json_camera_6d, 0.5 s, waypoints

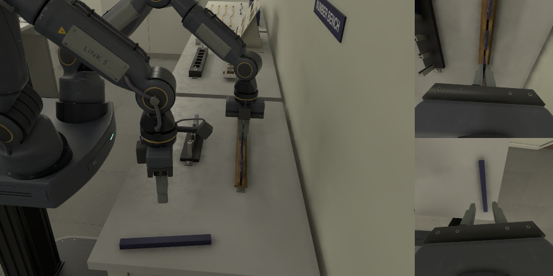R -92 108 747, -1 86 51, 9 51 -86, 38. L 108 -7 1105, -2 86 50, 100 6 -7, 4. Base. Camera 628, 2 -86 -50
{"right": {"position": [-0.092, 0.108, 0.747], "rotation": [0.996, -0.033, 0.084, 0.089, 0.506, -0.858], "gripper": 0.038}, "left": {"position": [0.108, -0.007, 1.105], "rotation": [0.090, -0.498, 0.862, 0.996, 0.062, -0.068], "gripper": 0.004}, "base": [0.000, 0.000, 0.000]}

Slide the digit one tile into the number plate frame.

{"right": {"position": [-0.093, 0.108, 0.747], "rotation": [0.996, -0.033, 0.083, 0.089, 0.506, -0.858], "gripper": 0.038}, "left": {"position": [0.036, -0.076, 1.112], "rotation": [0.090, -0.498, 0.862, 0.996, 0.063, -0.068], "gripper": 0.000}, "base": [0.000, 0.000, 0.000]}
